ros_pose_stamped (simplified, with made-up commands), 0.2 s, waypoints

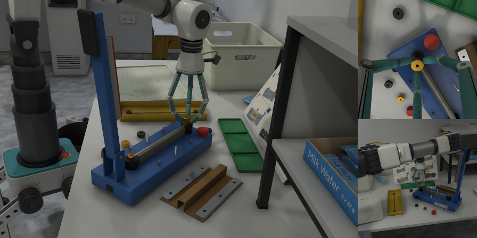R 333 -631 798, 0 0 -100, -59 -81 0, 24, tips 0 -19 199, 16 10 200, -16 9 200. Base. Camera -184 -1440 1282, 46 76 -45, 87 -50 4
pose: {position: {x: 0.3328, y: -0.6311, z: 0.7984}, orientation: {x: -0.950, y: 0.311, z: 0.001, w: 0.001}}
gripper: {position: 0.0243}
thumb: {thumb_x: 0.0000, thumb_y: -0.0187, thumb_z: 0.1992}
index: {index_x: 0.0157, index_y: 0.0099, index_z: 0.1997}
middle: {middle_x: -0.0161, middle_y: 0.0090, middle_z: 0.2000}
base: {forward: 0.0000, left: 0.0000, turn_left: 0.000}

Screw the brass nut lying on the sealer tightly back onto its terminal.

pose: {position: {x: 0.3335, y: -0.6311, z: 0.7987}, orientation: {x: -1.000, y: -0.009, z: -0.001, w: 0.004}}
gripper: {position: 0.0299}
thumb: {thumb_x: 0.0000, thumb_y: -0.0206, thumb_z: 0.1992}
index: {index_x: 0.0176, index_y: 0.0105, index_z: 0.1997}
middle: {middle_x: -0.0182, middle_y: 0.0106, middle_z: 0.2000}
base: {forward: -0.0001, left: -0.0001, turn_left: 0.000}
